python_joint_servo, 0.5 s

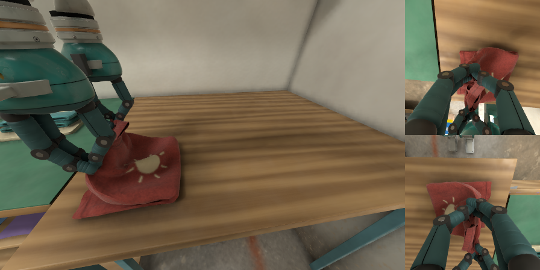R joints 94 7 -75 80 83 -88 -5, 362 149 105, 0 0 -100, -11 99 0, 0, tips 0 -4 146, 12 -3 145, -12 5 148. L joints 85 52 -76 93 -92 83 -25, 489 163 110, 0 1 -100, 11 -99 -1, 0, tips 0 6 145, 12 5 143, -12 -7 147. Torso joints 483. Base. Head -6 34. Camera 196 -9 256, 82 -8 -57, -10 -100 0
right.servo_j([1.640, 0.128, -1.309, 1.399, 1.451, -1.534, -0.095])
right.gripper.move(0.000)
right.move_thumb(0.000, -0.004, 0.146)
right.move_index(0.012, -0.003, 0.145)
right.move_middle(-0.012, 0.005, 0.148)
left.servo_j([1.479, 0.911, -1.321, 1.622, -1.597, 1.450, -0.439])
left.gripper.move(0.000)
left.move_thumb(0.000, 0.006, 0.145)
left.move_index(0.012, 0.005, 0.143)
left.move_middle(-0.012, -0.007, 0.147)
torso.move(0.483)
base.move(0.000, 0.000, 0.000)
head.move(-0.099, 0.601)

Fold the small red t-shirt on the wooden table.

right.servo_j([1.616, 0.063, -1.338, 1.345, 1.418, -1.503, -0.088])
right.move_thumb(0.000, 0.022, 0.128)
right.move_index(0.012, -0.020, 0.135)
right.move_middle(-0.012, -0.021, 0.134)
left.servo_j([1.427, 0.951, -1.335, 1.667, -1.629, 1.409, -0.442])
left.move_thumb(0.000, -0.020, 0.129)
left.move_index(0.012, 0.017, 0.136)
left.move_middle(-0.012, 0.017, 0.134)
